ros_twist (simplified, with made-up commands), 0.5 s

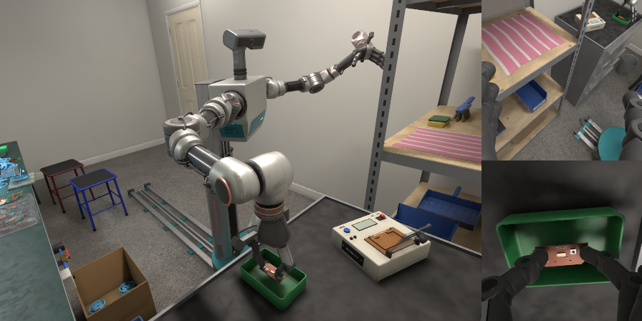R 383 -802 50, 0 0 -100, -88 47 0, 32, tips 0 -23 145, 23 89 139, 0 27 146, -23 89 139. L 635 233 402, 19 -85 -49, -97 -24 5, 126, tips 0 76 145, 23 -74 147, 0 -74 147, -23 -74 147. Base. Camera 495 -1228 500, -33 86 -39, 94 33 -7

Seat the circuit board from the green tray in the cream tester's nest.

right_twist: {linear: {x: -0.001, y: 0.000, z: 0.034}, angular: {x: 0.00, y: 0.00, z: 0.00}}
right_gripper: {position: 0.018}
right_thumb: {thumb_x: 0.000, thumb_y: 0.000, thumb_z: 0.000}
right_index: {index_x: 0.000, index_y: -0.009, index_z: 0.005}
right_middle: {middle_x: 0.000, middle_y: 0.000, middle_z: 0.000}
right_ring: {ring_x: 0.000, ring_y: -0.009, ring_z: 0.005}
left_twist: {linear: {x: 0.000, y: 0.000, z: 0.000}, angular: {x: 0.00, y: 0.00, z: 0.00}}
left_gripper: {position: 0.126}
left_thumb: {thumb_x: 0.000, thumb_y: 0.000, thumb_z: 0.000}
left_index: {index_x: 0.000, index_y: 0.000, index_z: 0.000}
left_middle: {middle_x: 0.000, middle_y: 0.000, middle_z: 0.000}
left_ring: {ring_x: 0.000, ring_y: 0.000, ring_z: 0.000}
cmd_vel: {linear: {x: 0.000, y: 0.000}, angular: {z: 0.000}}
